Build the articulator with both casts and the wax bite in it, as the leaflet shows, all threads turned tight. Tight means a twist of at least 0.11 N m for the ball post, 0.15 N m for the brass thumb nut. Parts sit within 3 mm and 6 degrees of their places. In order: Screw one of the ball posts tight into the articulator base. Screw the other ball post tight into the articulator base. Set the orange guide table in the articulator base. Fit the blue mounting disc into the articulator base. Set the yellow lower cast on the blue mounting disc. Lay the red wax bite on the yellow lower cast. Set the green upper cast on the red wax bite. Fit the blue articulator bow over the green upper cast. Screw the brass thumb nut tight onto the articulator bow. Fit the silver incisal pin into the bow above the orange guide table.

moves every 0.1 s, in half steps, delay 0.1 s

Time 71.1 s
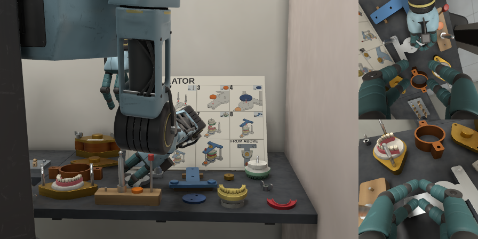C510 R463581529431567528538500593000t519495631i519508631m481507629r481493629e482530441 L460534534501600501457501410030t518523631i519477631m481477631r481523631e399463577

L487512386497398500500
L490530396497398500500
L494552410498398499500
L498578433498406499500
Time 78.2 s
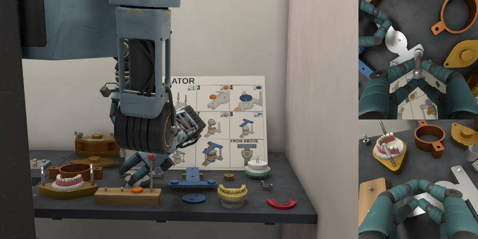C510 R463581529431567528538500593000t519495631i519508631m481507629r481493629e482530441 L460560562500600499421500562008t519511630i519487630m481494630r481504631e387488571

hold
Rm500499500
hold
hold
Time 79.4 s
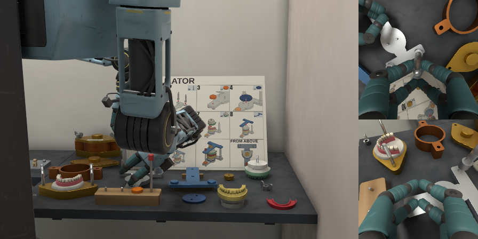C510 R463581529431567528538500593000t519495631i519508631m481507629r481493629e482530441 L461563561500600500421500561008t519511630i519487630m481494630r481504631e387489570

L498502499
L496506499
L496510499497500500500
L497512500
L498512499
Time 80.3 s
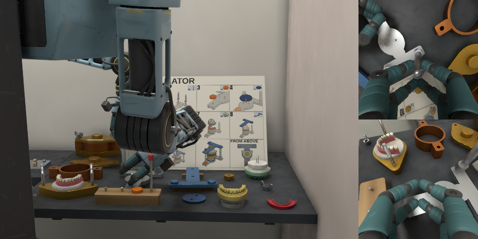C510 R463581529431567528538500593000t519495631i519508631m481507629r481493629e482530441 L460566562500600499420501561008t519511630i519487630m481494630r481504631e387490570

L501504498
hold
hold
L504500495500524500500
L506500492500550500500
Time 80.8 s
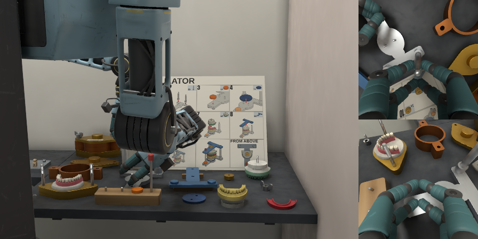C510 R463581529431567528538500593000t519495631i519508631m481507629r481493629e482530441 L460567562500600499421501561008t519511630i519487630m481494630r481504631e387491570

L509500486500588500500e518490507
L510500482500614500500e519488508
L508500478500632500500e521484509
L505500475500638500500
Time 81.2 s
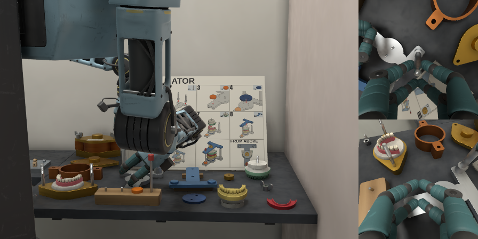C510 R463581529431567528538500593000t519495631i519508631m481506629r481493629e482530441 L461567560500600499451501587008t519511630i519487630m481494630r481504631e389489571

L500500474500642500500
Rr500502500 L496500476500642500500
L491500477500642500500
L487500479500642500500
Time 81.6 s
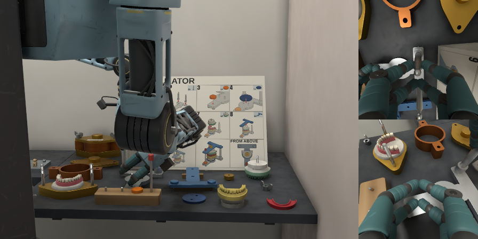C510 R463581529431566528538500593000t519495631i519508631m481506629r481493629e482530441 L462567557499600499527501596008t519511630i519487630m481494630r481504631e392487572

L483500483500642500500e499480507
L480502486500642500500e496478507
L478500489500642500500e494476508
L475500495500642500500e488478505
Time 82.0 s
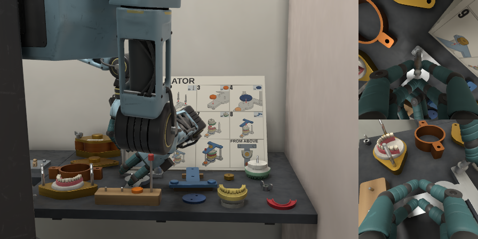C510 R463581529431566528538500593000t519495631i519508631m481507629r481493629e482530441 L460567554499600500589501546008t519511630i519487630m481494630r481504631e392485573

L476500501500642500500e486480504
L476500504500642500500e486478504
L480502509500642500500e488476505
Rm500498500 L481500513500642500500
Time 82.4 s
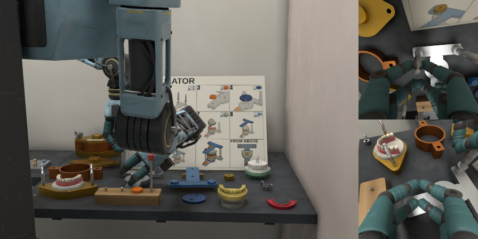C510 R463581529431566528538500593000t519495631i519508631m481507629r481494629e482530441 L456567553500600501595501468008t519511630i519487630m481494630r481504631e390481574

L484500516500642500500
L488500518500642500500
L493502521500642500500t500487495i501522489
L498502522500642500500
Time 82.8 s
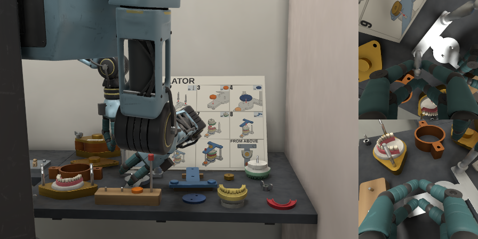C510 R463581529431566528538500593000t519495631i519508631m481507629r481494629e482530441 L453567556501600501542500409008t519511630i519487630m481494630r481504631e388477574

L502500523500642500500e509478505
L506500521500642500500e513478506
L510500519502642501500e519482505
L514502517502642501500e522486505
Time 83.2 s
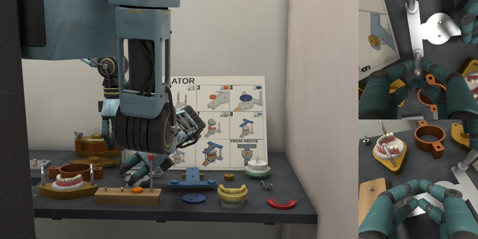C510 R463581529431567528538500593000t519495631i519508631m481507629r481494629e482530441 L453567559501600500464500407008t519511631i519487630m481494630r481504631e388474575

L518502512500642500500e525486505
L520502511500638500500e527484504
L519500505500618500500
L514500501500592500500
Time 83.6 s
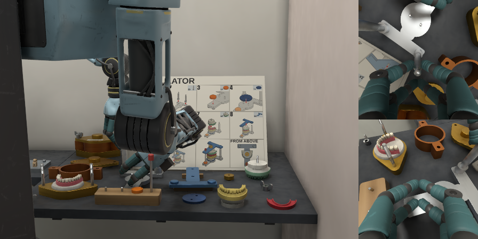C510 R463581529431567528538500593000t519495631i519508631m481507629r481493629e482530441 L455567562501600499408501461008t519511631i519487630m481494630r481504631e392472576

L508500499500556500500
L504502498500528500500
hold
hold
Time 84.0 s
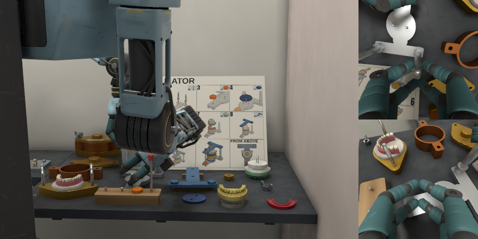C510 R463581529431566528538500593000t519495631i519508631m481507629r481493629e482530441 L457567562501600499400501501008t519511631i519487630m481494630r481504631e394470576

hold
Lt500490496i501517492m500515492r500484491
Lt500497499i500506498m500505498r500494498
Lt500501500i500499500m500499500r500501500
Ri500496498 Lt500503500i500497500m500497500r500503500
Lt500505500i500495500m500495500r500505500
Lt500506500i500494500m500492500r500510500
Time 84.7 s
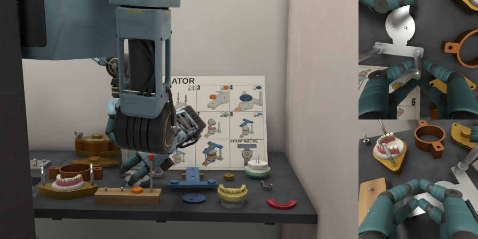C510 R463581529431567528538500593000t519495631i519508630m481507629r481493629e482530441 L457567562501600499400501502013t519513631i519484631m481491631r481507631e395471576

Lt500503500
Li500500501r500507500
L500498500500496500500i500503500m500497500r500504500
L496498499500476500500
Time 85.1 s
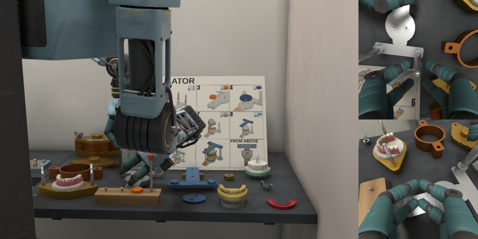C510 R463581529431567528538500593000t519495631i519508630m481507629r481493629e482530441 L457568562501600499400501502021t519518631i519480631m481484631r481515631e395471576

L491496498500450500500i500502500
L487496494502412501500
L484498492502384501500
Ri500497499m500499500 L482500488502366501500
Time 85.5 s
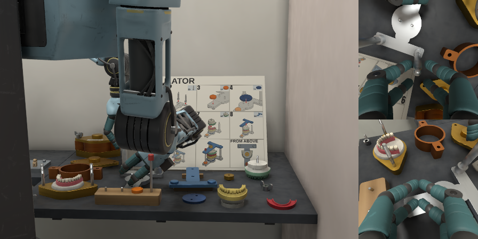C510 R463581529431567528538500593000t519495631i519508630m481507629r481493629e482530441 L456567562501600499404500471018t519517631i519483631m481483631r481517631e393471576

L483500486500358500500
Rr500501500 L487500481500356500500e483514496
L489500478500356500500e487512497
L493500476500356500500
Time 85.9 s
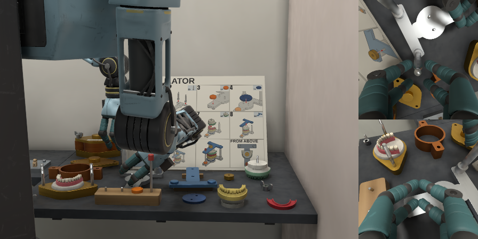C510 R463581529431567528538500593000t519495631i519508630m481507629r481494629e482530441 L453567560501600500454500411018t519517631i519483631m481483631r481517631e389474575

L499500476500354500500
L505500475500354500500
L509500476500354500500
L512500479500356500500
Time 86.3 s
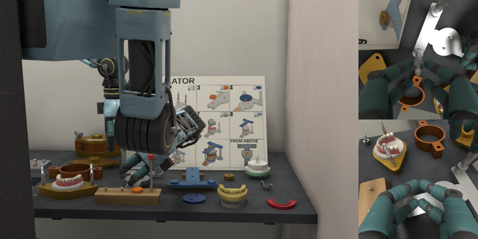C510 R463581529431567528538500593000t519495631i519508631m481507629r481493629e482530441 L453567556501600500534500406018t519517631i519483631m481483631r481517631e388476575

L517500483500356500500e513518497
L519500487500356500500
L522500489500356500500
L524498493500354500500
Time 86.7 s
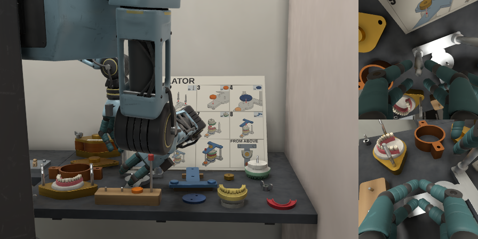C510 R463581529431567528538500593000t519495631i519508631m481507629r481493629e482530441 L455567554500600500592500461018t519517631i519483631m481483631r481517631e389480574

L523500498500354500500
L523500503500354500500
L521500509500356500500e509516495
L518500512500356500500e508512496
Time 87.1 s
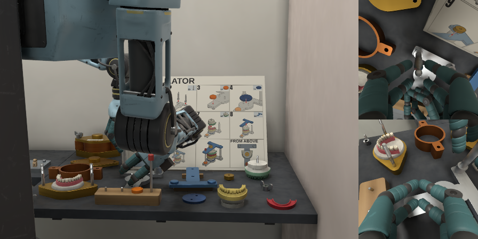C510 R463581529431567528538500593000t519495631i519508631m481507629r481493629e482530441 L460567554500600500587500550018t519517631i519483631m481483631r481517631e391485573

L516500516500356500500
L512500517500356500500
L508500519500356500500
L502500520500356500500
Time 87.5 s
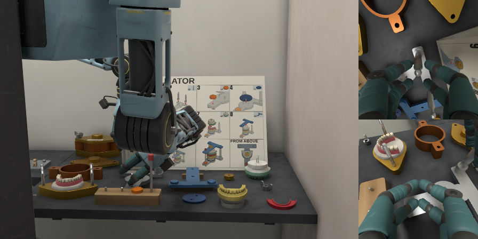C510 R463581529431567528538500593000t519495631i519508631m481507629r481493629e482530441 L462567556500600500532500595018t519517631i519483631m481483631r481517631e392486572

L498500522500356500500
L493498521500354500500
L489498520500358500500e484506494
L487500515500380500500
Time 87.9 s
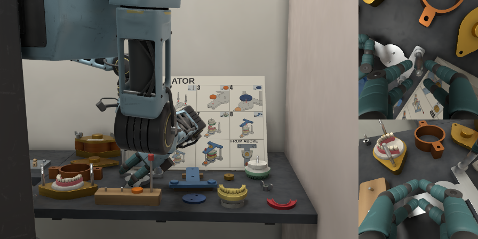C510 R463581529431567528538500593000t519495631i519508631m481507629r481493629e482530441 L461567560500600499444501583018t519517631i519483631m481483631r481517631e389490571

L490500510500408500500
L493500505500444500500
hold
L500500500502490501500
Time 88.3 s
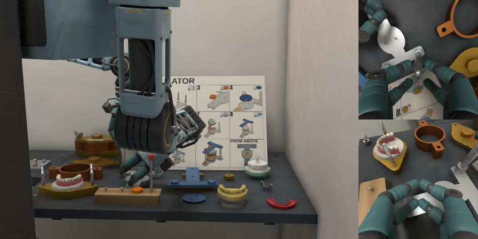C510 R463581529431567528538500593000t519495631i519508631m481507629r481493629e482530441 L460567562500600499416501554018t519517631i519483631m481483631r481517631e387490570

hold
hold
hold
Lt500496500i500505500m500505500r500495500
hold
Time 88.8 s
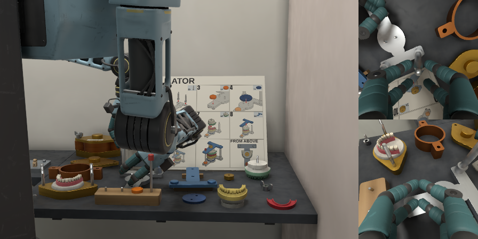C510 R463581529431567528538500593000t519495631i519508631m481507629r481493629e482530441 L460567562500600500414500552018t519517631i519483631m481483631r481517631e387490570

Lt500496500i500505500r500495500
Lt500496500i500502500m500505500r500495500
Lt500501500i500500499m500505500r500495500
Lr500495500
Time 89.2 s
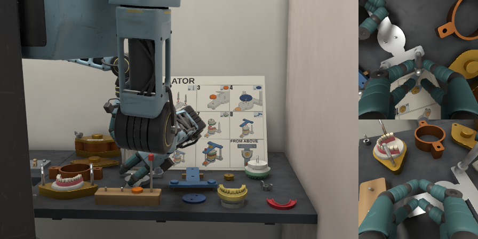C510 R463581529431567528538500593000t519495631i519508631m481507629r481493629e482530441 L460567562500600500415500552011t519514631i519486631m481489631r481511631e387490570

Ri500496499 Lm500505500r500495500
Lm500505500r500495500
Lt500496499i500505499m500504498r500495498
Ri500496498 Lt500490497i500514495m500512494r500487493
Lt500485494i500522490m500520488r500480488
Lt500486494i500522490m500520488r500480488
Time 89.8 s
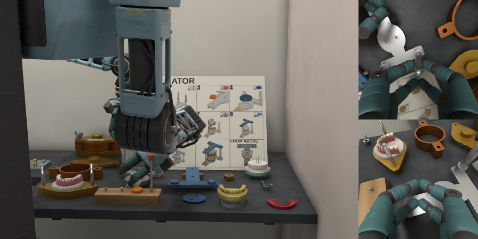C510 R463581529431567528538500593000t519495631i519508631m481507629r481493629e482530441 L460567562500600500415500552009t519513631i519487630m481494631r481505631e387490570

L503500497500514500500t500486494m500520488r500480488
L504500495500536500500
L508500491500570500500
L511498486500602500500
